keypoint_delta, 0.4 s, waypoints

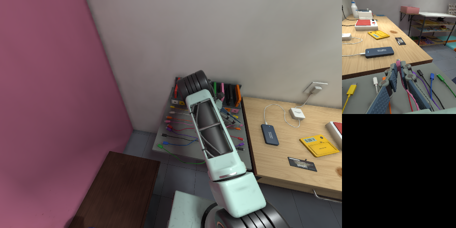R 360 602 456, 79 36 -50, -40 -31 -86, 11. Base. Camera 696, 0 76 65, 100 0 0

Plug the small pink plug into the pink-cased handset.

R468509501521457522537456543 B500500500
